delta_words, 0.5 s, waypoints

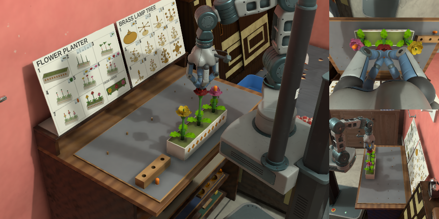R 145 827 1375, 0 100 0, -99 0 -16, 5, tips 0 -12 155, 11 0 156, 0 12 156, -12 0 156. Camera 1089, 0 57 82, 100 -1 0

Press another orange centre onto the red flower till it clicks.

R down 15 tipaway 0 close 5t500518489i472500480m500473481r527500481
